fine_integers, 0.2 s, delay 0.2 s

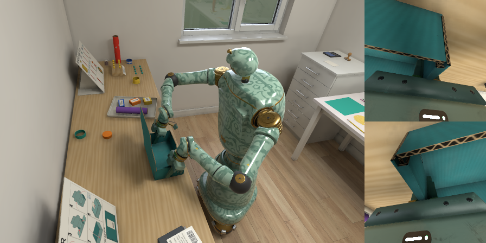R 557 -105 22, 32 -1 -95, 0 100 -1, 10. L 556 155 25, 45 -1 -89, 1 100 0, 9. Base. Camera 792 873 972, -30 -72 -62, -94 33 6
55747,-10502,2151,58,28194,-84,984,55593,15518,2488,179,26759,-106,896,0,0,0

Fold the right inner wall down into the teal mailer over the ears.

56073,-10283,1086,-139,26497,25,789,55611,15572,1625,-66,26597,-17,0,12,-6,-3
